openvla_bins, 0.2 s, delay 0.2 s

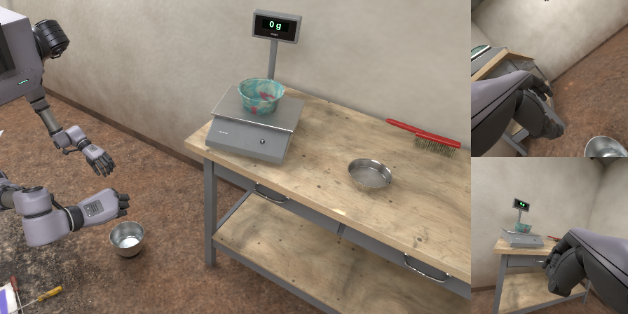R -316 123 1071, 28 15 95, 81 -57 -15, 0, tips 21 44 80, 20 47 124, 5 44 74, -11 40 66, -27 38 60. L -615 75 1788, 34 88 34, -72 1 70, 60, tips 15 -9 124, 24 -84 125, 5 -84 125, -14 -84 122, -36 -84 110. Base. Camera 1733, 5 -77 -64

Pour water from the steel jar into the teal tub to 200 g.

128 132 132 128 128 128 0 128 128 128 128 128 128 128 128 128 128 128 128 128 128 128 128 132 131 128 128 128 158 128 128 128 128 128 128 128 128 128 128 128 128 128 128 128 128 128 128
